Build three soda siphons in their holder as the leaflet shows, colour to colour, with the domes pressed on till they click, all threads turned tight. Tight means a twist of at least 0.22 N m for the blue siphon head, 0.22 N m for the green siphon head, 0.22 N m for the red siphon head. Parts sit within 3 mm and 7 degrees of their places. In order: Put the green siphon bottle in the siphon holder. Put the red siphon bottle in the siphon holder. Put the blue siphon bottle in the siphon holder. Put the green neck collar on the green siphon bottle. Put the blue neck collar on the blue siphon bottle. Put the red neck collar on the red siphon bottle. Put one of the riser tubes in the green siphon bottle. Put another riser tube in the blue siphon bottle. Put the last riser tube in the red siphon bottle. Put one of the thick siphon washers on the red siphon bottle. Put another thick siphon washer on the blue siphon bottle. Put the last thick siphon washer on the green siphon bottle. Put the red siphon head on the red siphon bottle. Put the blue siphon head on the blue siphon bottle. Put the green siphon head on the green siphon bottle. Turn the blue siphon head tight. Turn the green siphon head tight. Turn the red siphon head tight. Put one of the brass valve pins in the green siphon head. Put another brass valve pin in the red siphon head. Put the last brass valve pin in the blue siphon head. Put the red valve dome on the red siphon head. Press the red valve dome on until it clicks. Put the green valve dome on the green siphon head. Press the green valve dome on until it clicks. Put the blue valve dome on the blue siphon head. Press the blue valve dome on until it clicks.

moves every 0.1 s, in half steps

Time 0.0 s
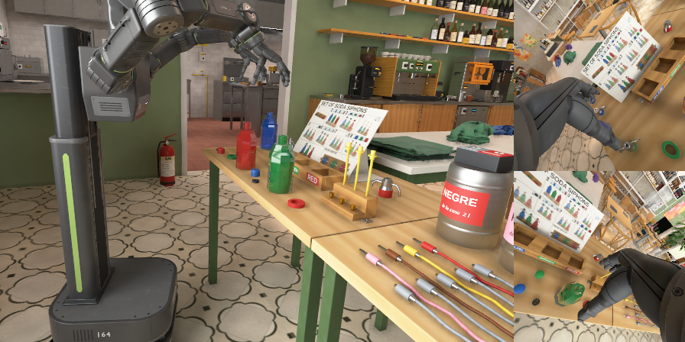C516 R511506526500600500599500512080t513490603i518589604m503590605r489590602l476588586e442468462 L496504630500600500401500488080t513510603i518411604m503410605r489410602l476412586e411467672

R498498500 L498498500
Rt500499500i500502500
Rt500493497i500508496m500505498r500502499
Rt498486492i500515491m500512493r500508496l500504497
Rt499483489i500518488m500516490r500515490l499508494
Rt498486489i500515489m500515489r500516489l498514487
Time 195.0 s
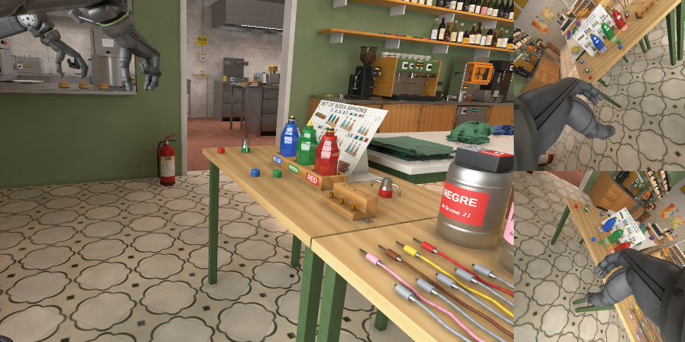C516 R437509442500600500555500584036t512515605i520564605m505563605r492534555l482533550e404485352 L341510557500600500408500462050t513492605i520430605m505429605r492466555l482467550e249490542

E521501
E547503
E578505
E607507
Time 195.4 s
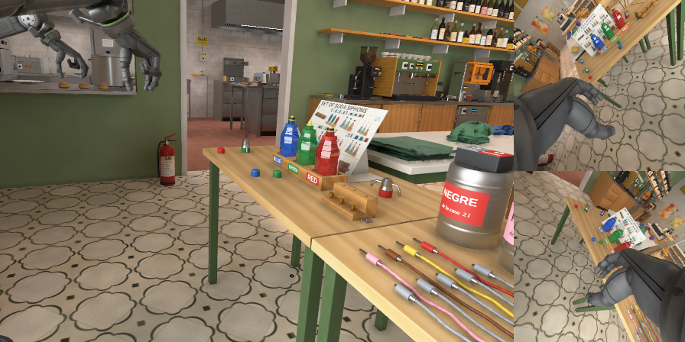C516 R437510442500600500554500584036t512515605i520564605m505563605r492534555l482533550e404485352 L341510557500600500408500462050t513492605i520430605m505429605r492466555l482467550e249490542

E632508
E650509
E660510
E661510
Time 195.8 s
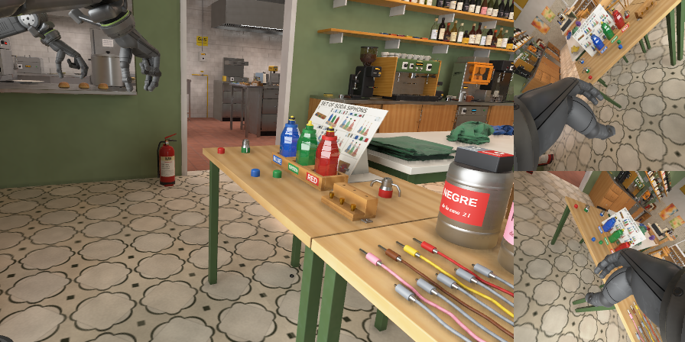C516 R437510442500600500554500584036t512515605i520564605m505563605r492534555l482533550e404485352 L341510557500600500408500462050t513492605i520430605m505429605r492466555l482467550e249490542

E655509
E641508
E619507
E591506
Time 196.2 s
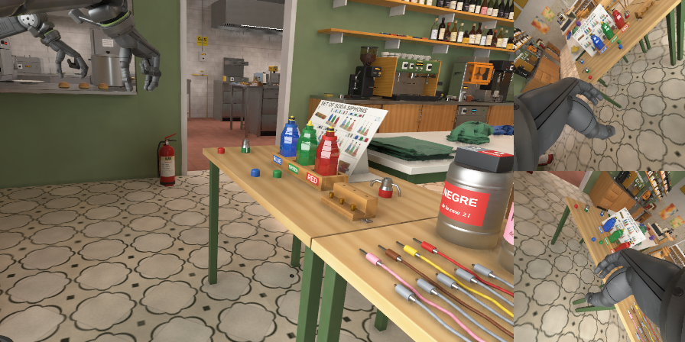C516 R437510442500600500554500584036t512515605i520564605m505563605r492534555l482533550e404485352 L341510557500600500408500462050t513492605i520430605m505429605r492466555l482467550e249490542

E559504
hold
hold
hold
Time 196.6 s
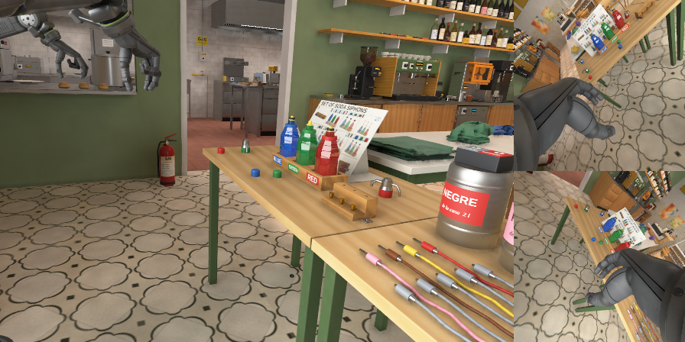C516 R437510442500600500554500584036t512515605i520564605m505563605r492534555l482533550e404485352 L341510557500600500408500462050t513492605i520430605m505429605r492466555l482467550e249490542

hold
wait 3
B500501500
B501504498
B502508496
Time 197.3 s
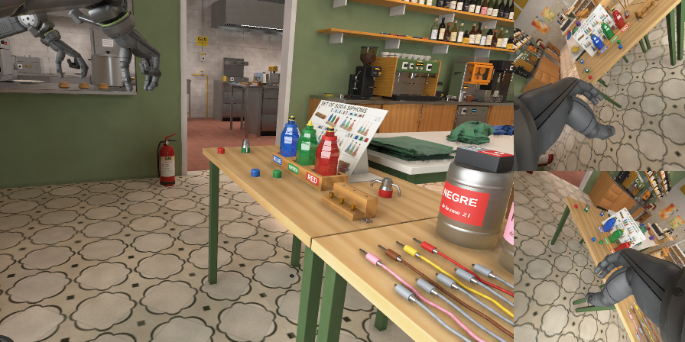C516 R437510442500600500555500584036t512515605i520564605m505563605r492534555l482533550e404485353 L341510557500600500407500462050t513492605i520430605m505429605r492466555l482467550e248490543

B503513494
B504517493
B504521491
B505525490
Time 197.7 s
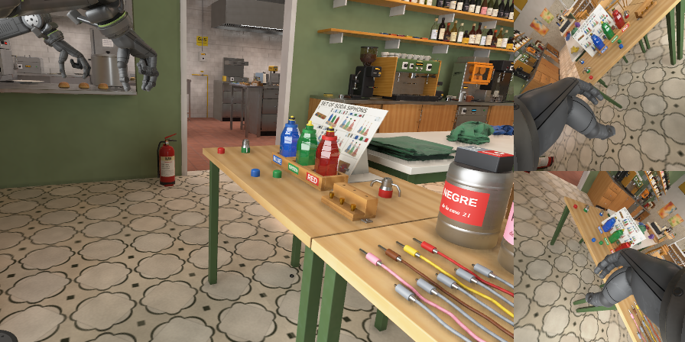C516 R434510445500600500556500583036t512515605i520564605m505563605r492534555l482533550e399485357 L341510563500600500407500464050t513492605i520430605m505429605r492466555l482467550e248490550

B506529488
B507532486
B508536484
B509540483
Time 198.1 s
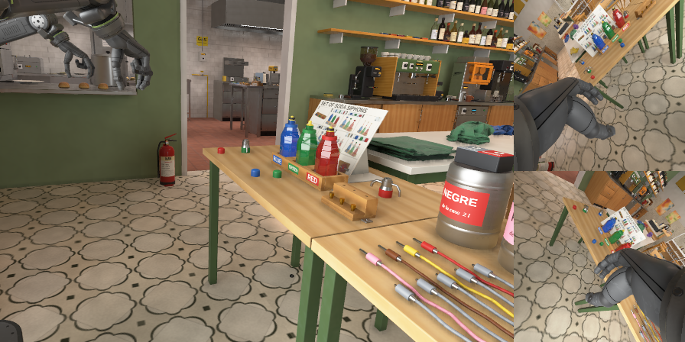C516 R429510452500600500560500580036t512515605i520564605m505563605r492534555l482533550e390485365 L340510573500600500405500468050t513492605i520430605m505429605r492466555l482467550e247490564

B510543481
B511546480
B512550479
B512553477
